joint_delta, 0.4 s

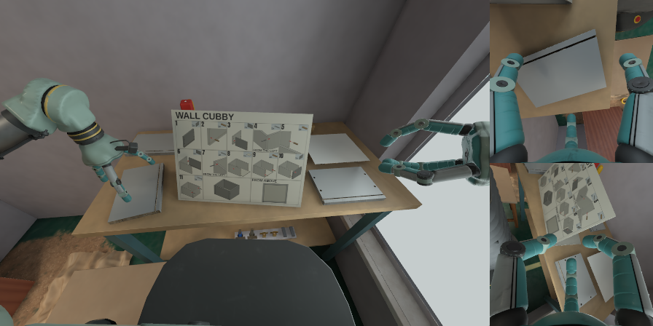R joints 26 65 28 134 -97 104 -122, 345 -274 1082, 49 70 -52, 83 -56 3, 43, tips 0 -33 146, 24 14 146, -24 14 146. L joints 85 69 -71 111 -127 126 -153, 418 367 913, -1 -9 -100, -88 -46 5, 142, tips 0 82 147, 71 -41 147, -71 -41 147. Torso joints 260. Base. Head 1 45. Camera 105 2 1298, 71 2 -71, 2 -100 0

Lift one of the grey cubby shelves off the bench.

R500500500500500500500507t500500501i504503501m496503501 L503491467480496518437500t500521486i518490487m481489486 B500500500
